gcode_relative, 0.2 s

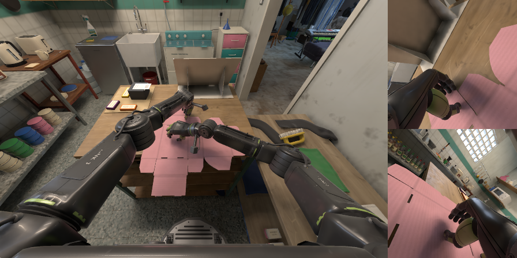R 523 100 25, 27 32 -91, 25 89 38, 28, tips 16 27 124, 21 70 125, 4 70 125, -12 71 122, -27 73 109. L 700 40 18, 0 23 -97, -96 29 7, 31, tips 15 -24 124, 21 -69 125, 4 -70 125, -12 -71 122, -28 -72 109. Base. Head 0 48. Camera 102 -1 564, 67 0 -74, 0 -100 0

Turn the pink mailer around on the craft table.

T1 G91 G1 X0.0 Y0.0 Z0.0 A0.0 B0.0 C0.0 S37.4
T1 M100 (thumb) -0.8 -1.6 0.9
T2 G91 G1 X2.5 Y31.0 Z0.0 A0.3 B-0.2 C1.7 S31.5
